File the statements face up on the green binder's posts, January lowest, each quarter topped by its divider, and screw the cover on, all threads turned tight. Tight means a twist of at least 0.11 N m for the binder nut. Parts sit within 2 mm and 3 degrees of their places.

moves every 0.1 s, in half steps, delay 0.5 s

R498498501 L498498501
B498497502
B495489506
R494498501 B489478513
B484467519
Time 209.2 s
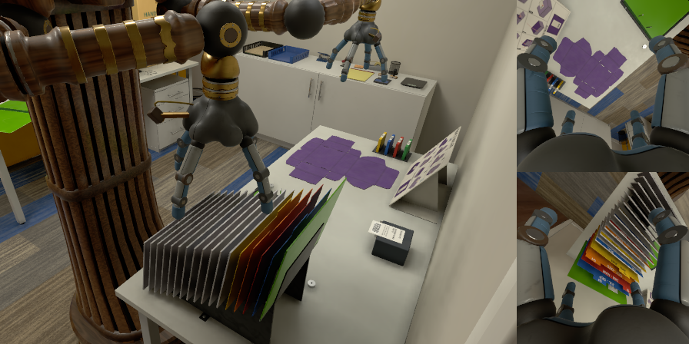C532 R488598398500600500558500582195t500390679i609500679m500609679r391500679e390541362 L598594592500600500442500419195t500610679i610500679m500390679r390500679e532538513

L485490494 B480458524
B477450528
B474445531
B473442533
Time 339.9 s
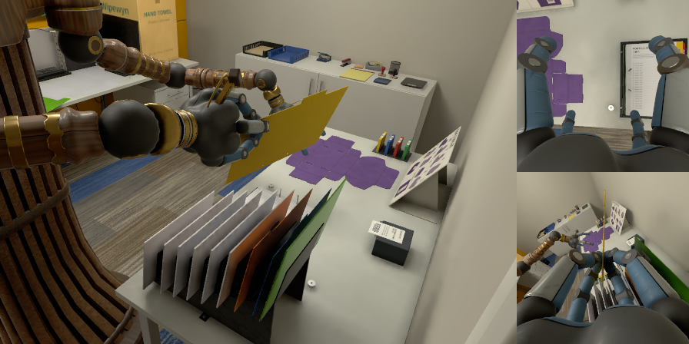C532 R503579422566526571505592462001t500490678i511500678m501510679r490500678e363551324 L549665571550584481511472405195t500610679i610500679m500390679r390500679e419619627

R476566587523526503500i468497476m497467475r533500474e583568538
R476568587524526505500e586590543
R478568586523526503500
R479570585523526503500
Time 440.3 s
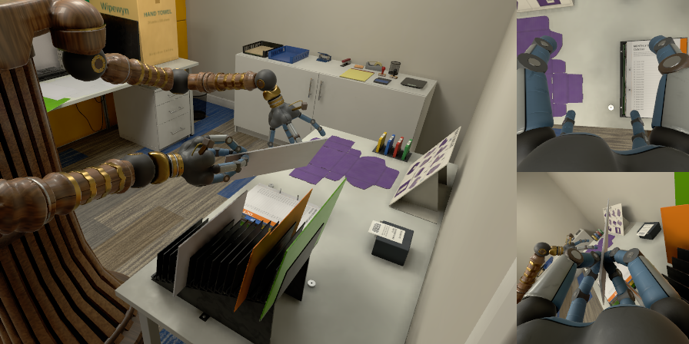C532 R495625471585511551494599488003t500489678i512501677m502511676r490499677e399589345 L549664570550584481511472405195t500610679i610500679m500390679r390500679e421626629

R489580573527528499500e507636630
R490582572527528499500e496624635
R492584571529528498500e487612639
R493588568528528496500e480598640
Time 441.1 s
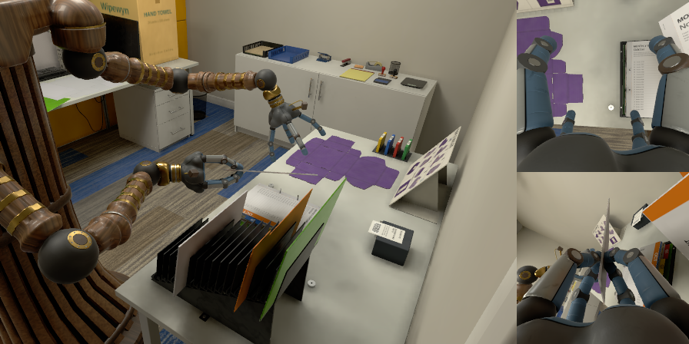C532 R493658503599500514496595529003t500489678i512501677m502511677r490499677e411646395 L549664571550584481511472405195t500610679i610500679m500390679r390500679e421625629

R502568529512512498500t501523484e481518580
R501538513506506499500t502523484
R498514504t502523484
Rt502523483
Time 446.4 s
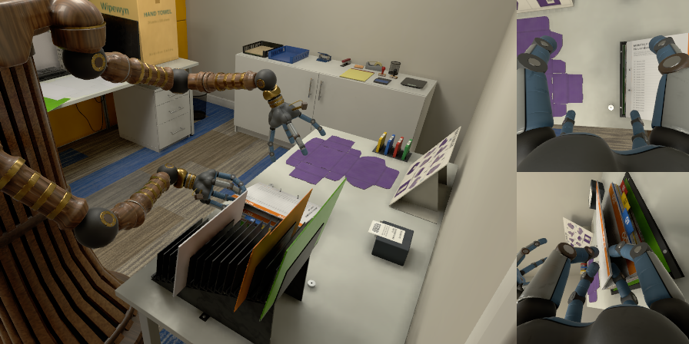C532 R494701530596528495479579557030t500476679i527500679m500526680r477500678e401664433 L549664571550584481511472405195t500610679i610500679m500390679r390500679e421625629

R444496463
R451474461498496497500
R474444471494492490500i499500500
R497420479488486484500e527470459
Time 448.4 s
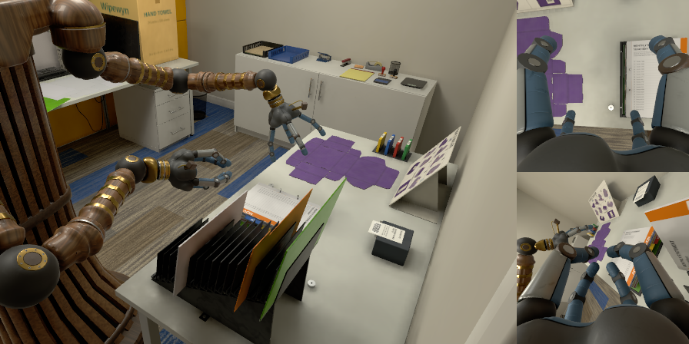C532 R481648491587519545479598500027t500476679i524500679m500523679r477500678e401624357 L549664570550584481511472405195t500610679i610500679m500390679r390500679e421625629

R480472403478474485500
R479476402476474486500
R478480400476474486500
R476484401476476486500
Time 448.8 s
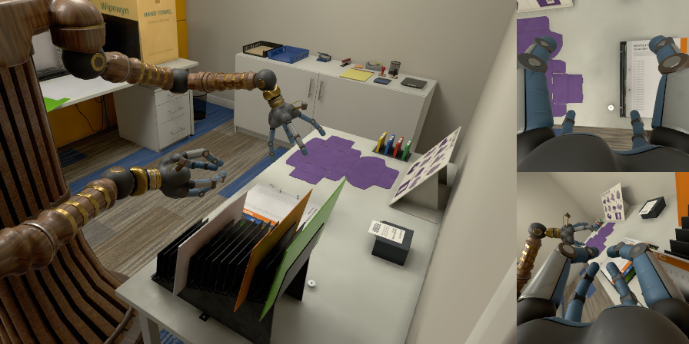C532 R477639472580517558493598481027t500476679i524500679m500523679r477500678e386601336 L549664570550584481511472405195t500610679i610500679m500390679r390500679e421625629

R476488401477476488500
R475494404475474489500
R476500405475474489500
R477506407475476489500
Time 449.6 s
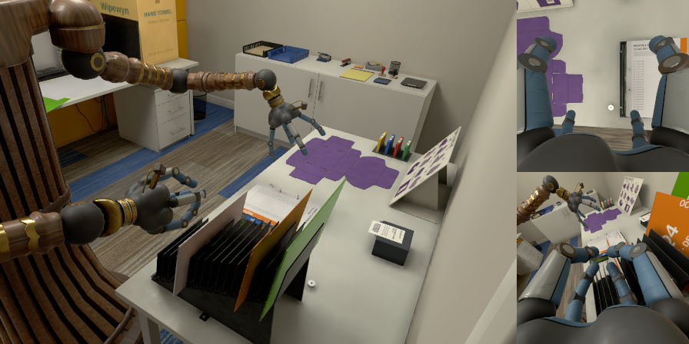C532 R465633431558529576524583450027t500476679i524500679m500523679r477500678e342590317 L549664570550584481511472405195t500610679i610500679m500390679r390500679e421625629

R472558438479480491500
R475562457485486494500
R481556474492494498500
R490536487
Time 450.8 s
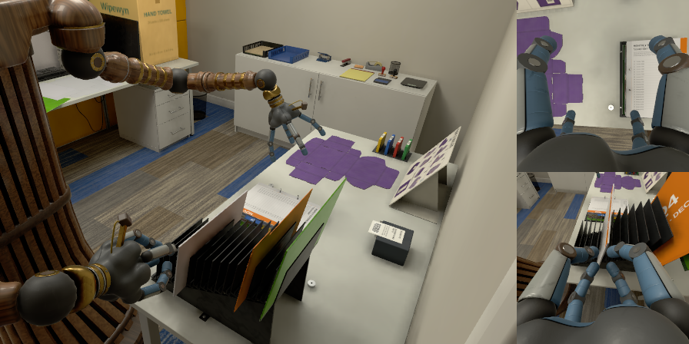C532 R453654402540546579551561439027t500476679i524500679m500523679r477500678e326603318 L549664570550584481511472405195t500610679i610500679m500390679r390500679e421625629

hold
hold
R502502508505504509500
R509506516508510518500
R516508521510512522500
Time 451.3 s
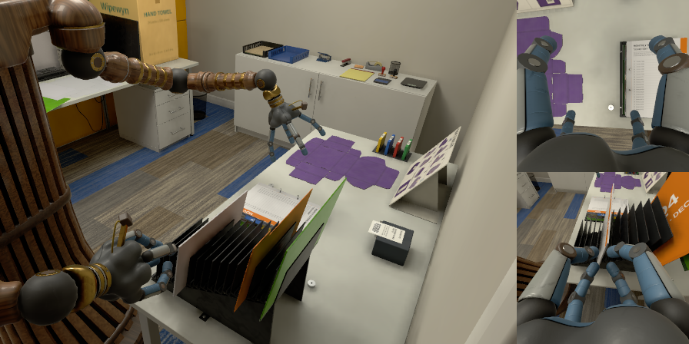C532 R454654402540546579551561439027t500476679i524500679m500523679r477500678e326603318 L549664570550584481511472405195t500610679i610500679m500390679r390500679e421625629

R519510526512512521500e541482500
R522512536508510514500e548488503
R524510542t500503499i498500500m500498500r502500500
R523510544501502502500t500505499i496500500m500495500r504500500
R523510544t500505500i496500500
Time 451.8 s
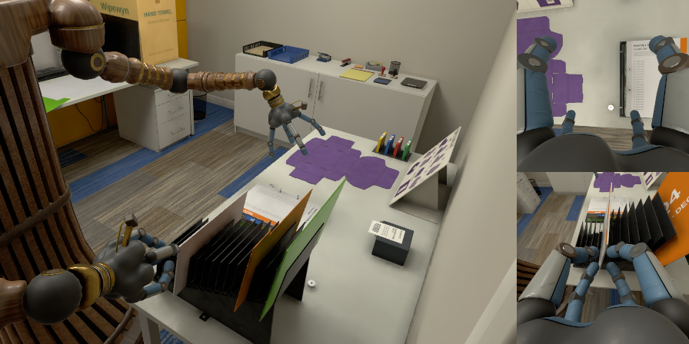C532 R455655404540546579542568439027t500476679i524500679m500523679r477500678e331601317 L549664570550584481511472405195t500610679i610500679m500390679r390500679e421625629

R522510543t500504500i495500500m500495500r504500500
R519510538t500504500i495500500m500495500r504500500
R510504522t500505500i495500500m500495500r504500500
R501500506i495500500m500494500r505500500
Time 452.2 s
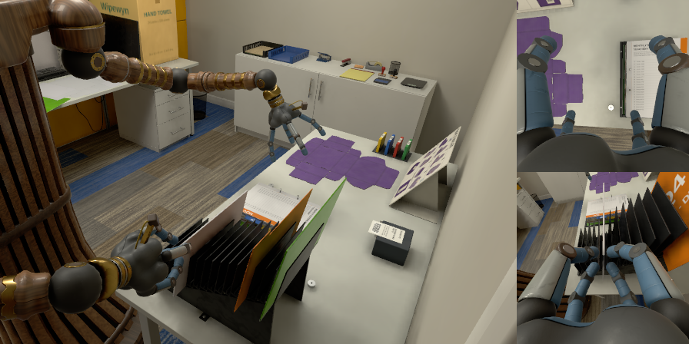C532 R461657413540546579533574441025t500478679i523500679m500522679r478500678e340599318 L549664570550584481511472405195t500610679i610500679m500390679r390500679e421625629

Ri495500500m500499499r505500500
Rt500499500i499500500m500500499r505500500
Rt500502499i498500498m499497498r501500499
Rt500511494i485500491m499483492r513501492
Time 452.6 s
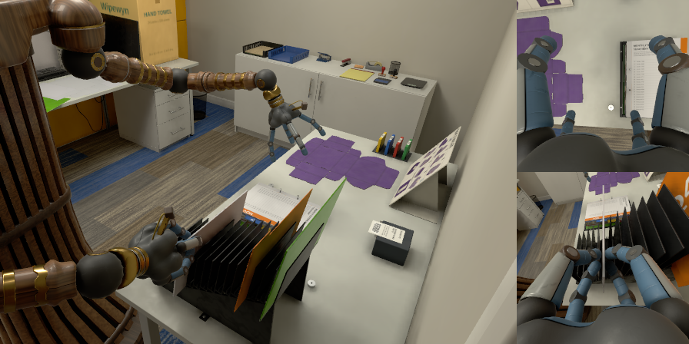C532 R466660422540546580532574441013t500484679i518500679m500517679r482500679e348600320 L549665570550584481511472405195t500610679i610500679m500390679r390500679e421625629

Rt500520488i472500482m499471482r525501482
R497496499t500524483i466499475m499465474r533501475
R499486498t500523484i468498476m498467475
R502470496r530502478
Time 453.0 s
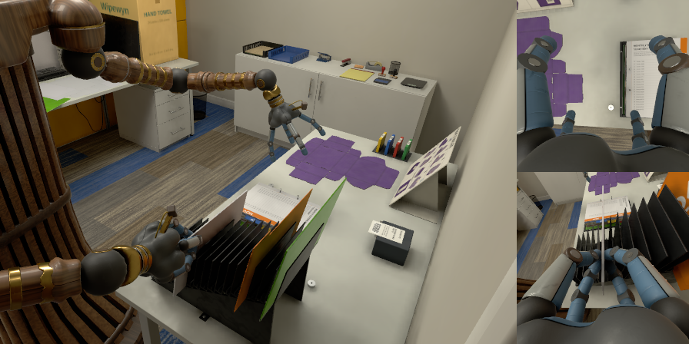C532 R466660422540546579532574441011t500485679i516500679m501515679r486499679e348600320 L549664570550584481511472405195t500610679i610500679m500390679r390500679e421625629

R505446493i469497477
R508422491t500522485m498468476e510448497
R511402491e507440496
R513392490e506446499
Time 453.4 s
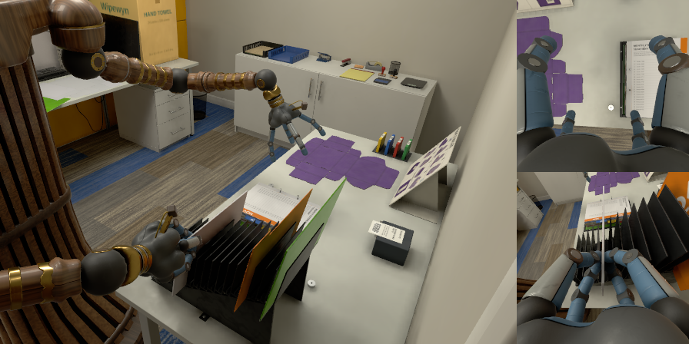C532 R466659422540546579532574441003t500488677i512501677m501511678r489499677e348599320 L549664570550584481511472405195t500610679i610500679m500390679r390500679e421625629

R513390490e505448502 Le505500497
R515390489e503448501
R515392489i469496477m497468477r529504479
R515394494503502498500
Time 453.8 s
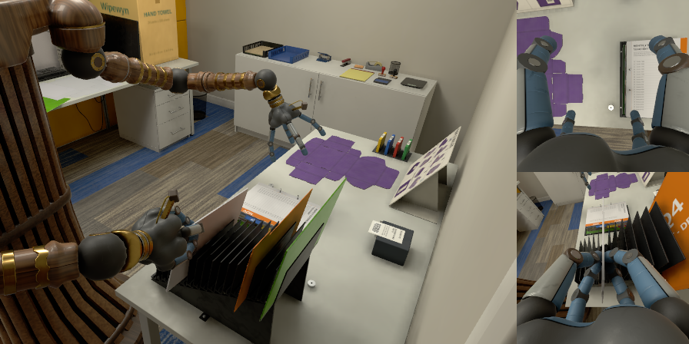C532 R469643420540547579532574440003t500489677i512501677m502511677r490498677e349587319 L549664570550584481511472405195t500610679i610500679m500390679r390500679e421625629

R525410516513510499500
R534432540522520502500
R533466566526526501500
R525496585528528500500i468495477
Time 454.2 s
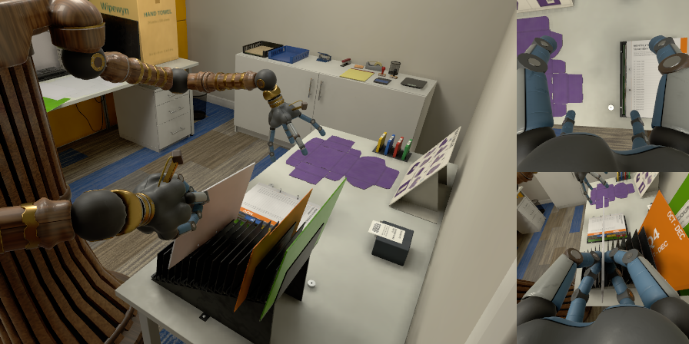C532 R472620418540547579532574440003t500489677i512501677m502511678r490498677e350574319 L549664570550584481511472405195t500610679i610500679m500390679r390500679e421625629

R517520591530528499500
R512534590530528499500
R506542588528528500500
R504548588529528502500i469494477m496468477r529505479e574532525
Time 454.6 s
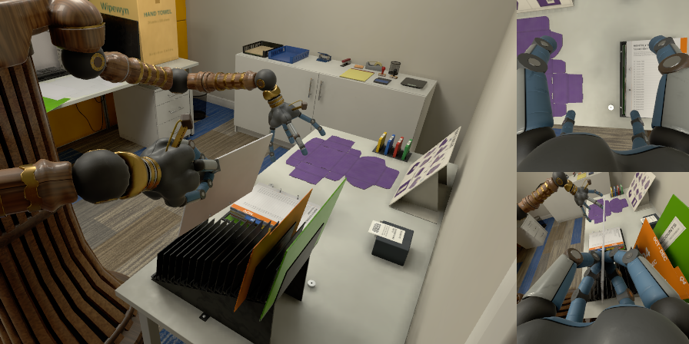C532 R480605426549538578523581446003t500488677i512501677m502511678r490498677e354567321 L549664570550584481511472405195t500610679i610500679m500390679r390500679e421625629

R502552584529528502500e579564529
R501556582528528500500e586586538
R501558582526528501500e587610547
R498560582526528501500e580634556
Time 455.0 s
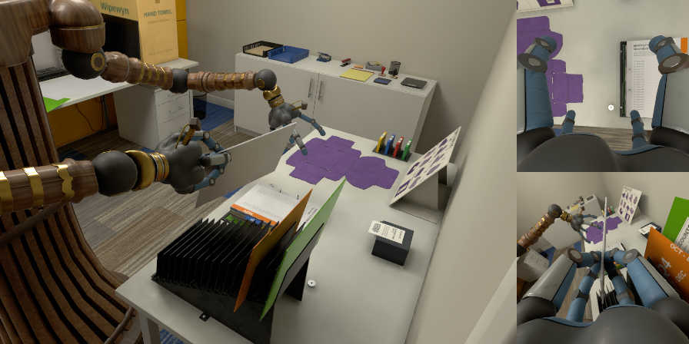C532 R484611446564523573512591460003t500488678i512501677m502511678r490498677e366568325 L549664571550584481511472405195t500610679i610500679m500390679r390500679e421625629

R499564579526528501500t501523484i469493476m495469477r529506478e572648567
R498562577526526501500e562652580
R499564574526526501500e564626592
R499564572526528501500e558616603
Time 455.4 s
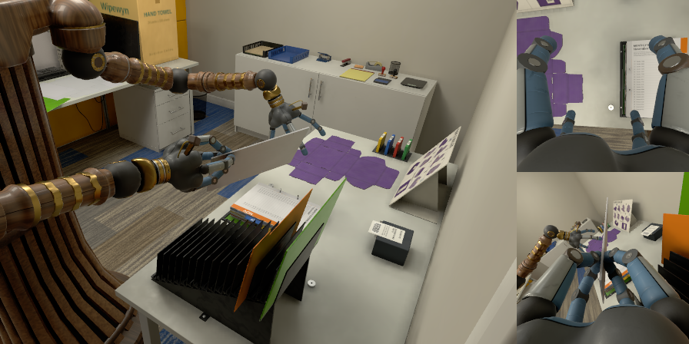C532 R486622464578511562504597478003t500488678i512501677m502511678r490498677e383584333 L549664571550584481511472405195t500610679i610500679m500390679r390500679e421625629

R498566573526528501500e540632611
R498568573526526501500e519640615
R498570570526526501500t501523484i469492476r529507478e507632622
R500572569528528500500e498622630
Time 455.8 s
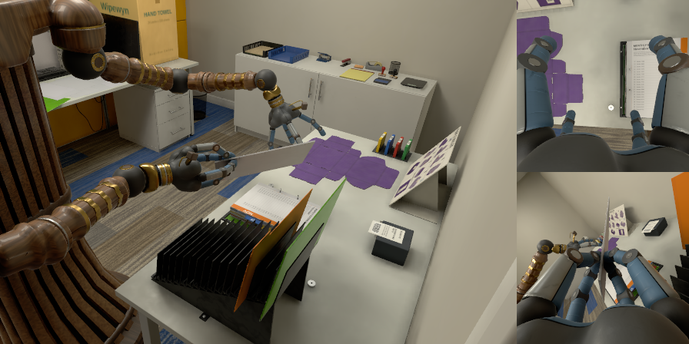C532 R488635480588502547499600497003t500488678i512501677m502511678r490498677e398612349 L549664570550584481511472405195t500610679i610500679m500390679r390500679e421625629

R501576566528528500500
R501576566528528500500
R502580564526528501500
R502582561526528501500t501523483i469491476m494469477r529508478
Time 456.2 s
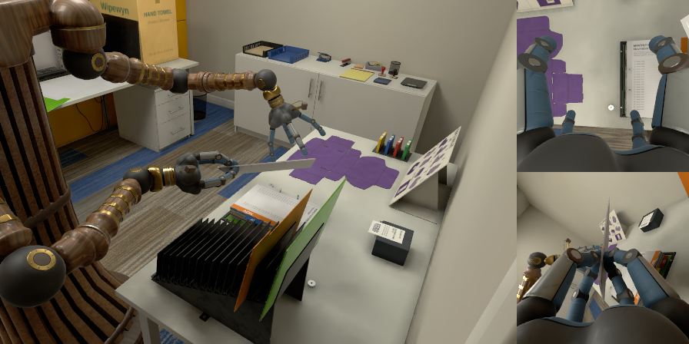C532 R489649495596497529498599516003t500488678i512501677m502511678r490498677e404639373 L549664571550584481511472405195t500610679i610500679m500390679r390500679e421625629

R503582554525526500500t501524483
R504580548523522501500t501524483i469490476
R505576541519518501500t501524483m493469477
R504566532514514501500t501524483
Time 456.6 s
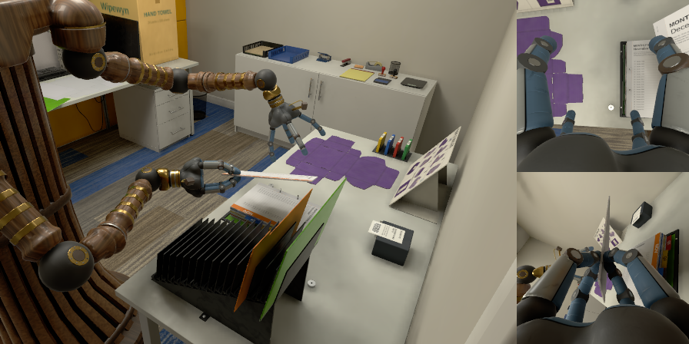C532 R491666509600496507501593536003t500488678i512501677m502511678r490498677e401660402 L549664571550584481511472405195t500610679i610500679m500390679r390500679e421625629

R503548521509510500500t501524483
R499522510t501524483
Rt501524483i469489476
Rt501524483
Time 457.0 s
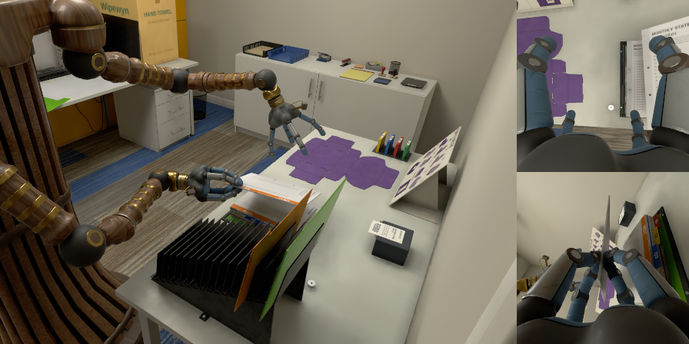C532 R493684519599497489508586550003t500488678i512500677m502511678r490498677e397668427 L549664571550584481511472405195t500610679i610500679m500390679r390500679e421625629

Rt501524483
R502502508t501524483m492469477r529509478
R514508524t501524483
R520514532500500500500t501524483
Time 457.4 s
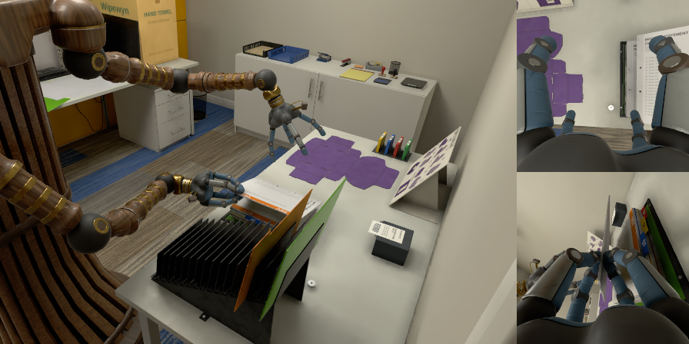C532 R494690522599498484510584553003t500488678i512500677m502511678r490498677e396669435 L549665571550584481511472405195t500610679i610500679m500390679r390500679e421625629

R515518526t502524483i469488476
R507516512t502524483
R499512503t502524483
R496506498t502524483m491470478
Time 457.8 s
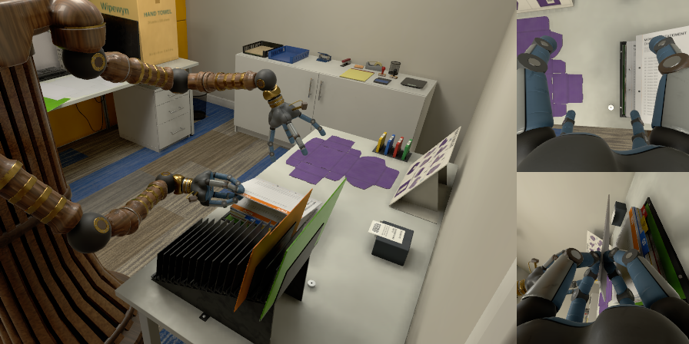C532 R496691524599498484510584553003t500488678i512500677m502511678r490498677e396668438 L549664570550584481511472405195t500610679i610500679m500390679r390500679e421625629

R494502497t502524483
R495498496497500499500t502524483
R497496499496500500500t502524483i469487476r529510478
R498496501497500502500t502524483
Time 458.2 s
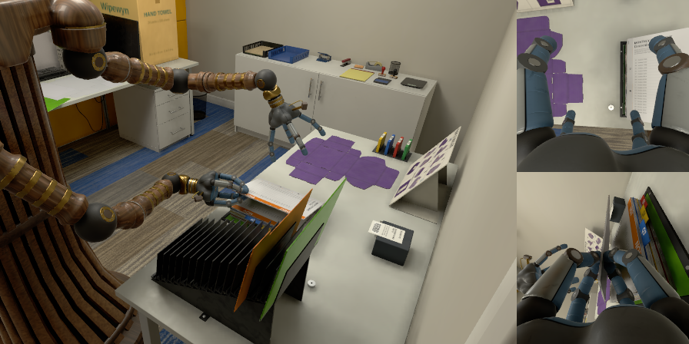C532 R498696528599499484509584553003t500488678i512500677m502511678r490498677e397666444 L549665571550584481511472405195t500610679i610500679m500390679r390500679e421625629

R497496499t502524483
R499496498499500498500t502524483
Rt502524483
Rt502524483
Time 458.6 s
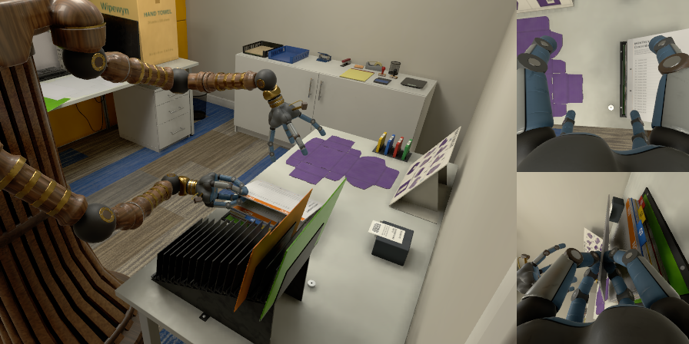C532 R498696527599500484509585552003t500488678i512500677m502511678r490498677e397667443 L549664571550584481511472405195t500610679i610500679m500390679r390500679e421625629

Rt502524483i469486476m490470478
R496496498t502524483
Rt502524482
R496496498t502525482
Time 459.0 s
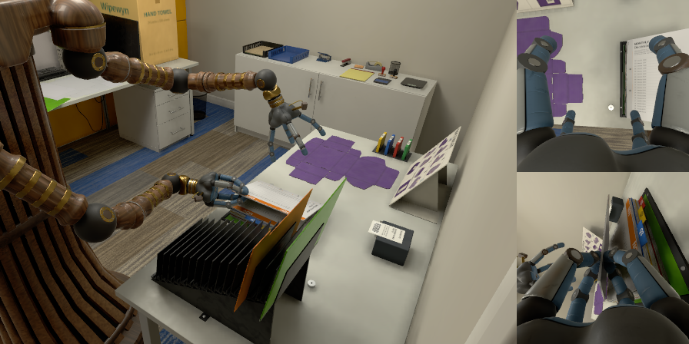C532 R498696528599501484508586551003t500488678i512500677m502511678r490498677e397666443 L549664571550584481511472405195t500610679i610500679m500390679r390500679e421625629

Rt502525482r529511478
Rt502525482
Rt502525482i469485476
R496496498500502500500t502520487i473490481m495475483r525506483
Rt501508495i490496494m496490494r510504494
R496498498499500498500t500499500i501500500m500501500r499500500
Rt500499500m500501500
Rt500499500i501499500m500501500r499501500
Rt500499499i501499499m500501499r499501499
Rt500500499m500500499
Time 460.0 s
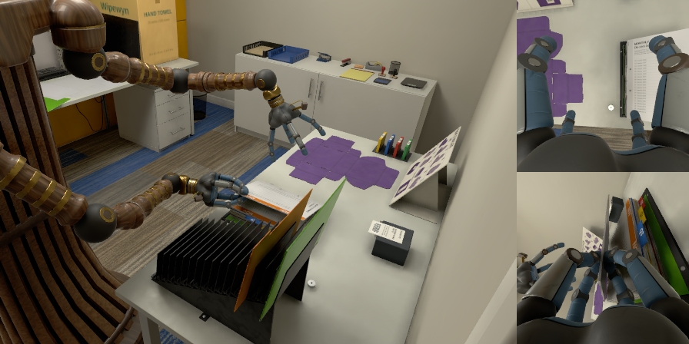C532 R498696528599501484507586551003t500488678i512501678m502511678r489498677e397666443 L549665571550584481511472405195t500610679i610500679m500390679r390500679e421625629

hold
Ri499498500
hold
R497498499501500502500
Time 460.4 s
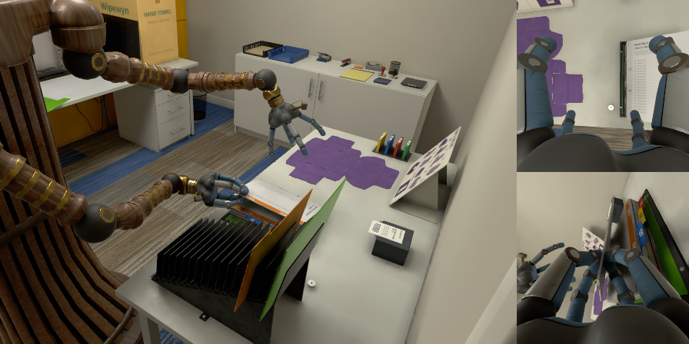C532 R498696527599501484508586550009t500485678i515502678m502514678r487498678e397666443 L549664570550584481511472405195t500610679i610500679m500390679r390500679e421625629

R491502500505494513500i499498499
R484506504509490525500t500499500i500498499m499500499r499500500
R482506505511486531500
R482506508512486533500t500498500i501499499m499501499
R482508508512486533500t500497500i503499499m499505500r496501501
